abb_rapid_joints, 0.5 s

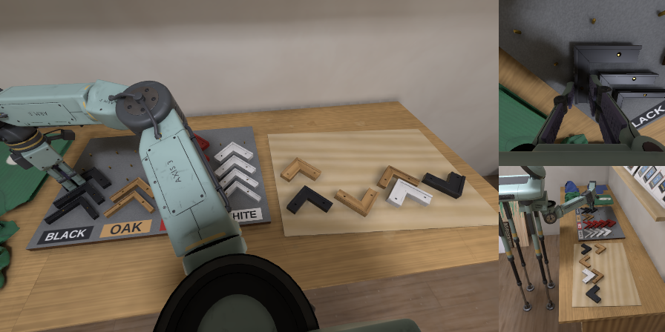R joints -14 105 -101 68 -72 86 126, 652 467 48, -1 0 -100, -72 -69 0, 23. Torso joints 621. Base. Head -8 50. Camera 232 -11 526, 64 -9 -77, -14 -99 0
MoveAbsJ [-14.0,105.1,-100.6,67.7,-71.5,86.2,125.9], vmax, fine, tool0;
g_MoveTo 23.3;
Set_torso [620.7];
Set_base [0.0,0.0,0.0];
Set_head [-8.1,49.9];

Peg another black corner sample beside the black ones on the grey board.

MoveAbsJ [-13.9,104.9,-100.8,68.0,-71.8,85.7,126.1], vmax, fine, tool0;
g_MoveTo 15.4;
Set_base [0.0,-0.1,0.0];
Set_head [-8.0,49.9];
